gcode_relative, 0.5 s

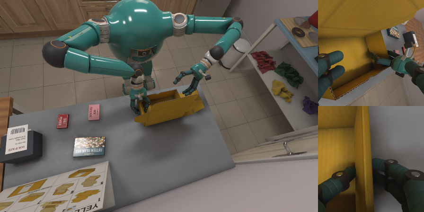R 516 -119 27, 54 -2 -84, -2 -100 2, 19, tips 0 -29 145, 12 8 146, -12 8 146. L 503 99 170, 36 -78 -51, -33 -62 71, 86, tips 0 57 145, 12 -46 146, -12 -46 147. Base. Camera 810 -226 798, -35 26 -90, 31 94 15

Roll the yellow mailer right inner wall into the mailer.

T1 G91 G1 X0.0 Y0.0 Z0.0 A0.0 B0.0 C0.0 S4.7
T2 G91 G1 X19.5 Y-103.1 Z-3.5 A-0.9 B17.2 C16.6 S54.8
T2 M100 (thumb) 0.0 -15.1 0.2
T2 M100 (index) 0.0 10.7 0.0
T2 M100 (middle) 0.0 10.7 0.0
